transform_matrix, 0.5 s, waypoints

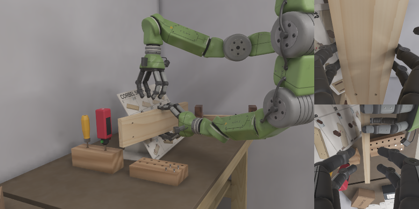R 560 33 265, 2 13 -99, -97 24 1, 39, tips 18 -28 147, 18 28 146, -18 28 147, -18 -28 147. L 540 -26 154, 97 -23 0, 0 0 100, 92, tips 18 54 147, 18 -54 146, -18 -54 147, -18 54 146. Base. Camera 22 981 420, 47 -87 -17, -88 -47 -4
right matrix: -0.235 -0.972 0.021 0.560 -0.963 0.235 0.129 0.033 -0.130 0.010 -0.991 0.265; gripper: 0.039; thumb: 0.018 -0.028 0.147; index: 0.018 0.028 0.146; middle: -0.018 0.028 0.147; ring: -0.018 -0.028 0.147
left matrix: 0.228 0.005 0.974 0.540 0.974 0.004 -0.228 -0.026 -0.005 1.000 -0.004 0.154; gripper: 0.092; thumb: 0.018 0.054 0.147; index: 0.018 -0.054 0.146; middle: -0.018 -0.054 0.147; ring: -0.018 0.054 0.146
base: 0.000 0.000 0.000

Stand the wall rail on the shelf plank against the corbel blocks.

right matrix: -0.231 -0.972 0.029 0.562 -0.963 0.233 0.132 0.043 -0.135 0.002 -0.991 0.193; gripper: 0.040; thumb: 0.018 -0.028 0.146; index: 0.018 0.029 0.147
left matrix: 0.229 0.000 0.974 0.540 0.974 -0.002 -0.229 -0.028 0.002 1.000 0.000 0.156; gripper: 0.077; thumb: 0.018 -0.011 0.123; index: 0.018 0.030 0.098; middle: -0.018 0.030 0.098; ring: -0.018 -0.030 0.097
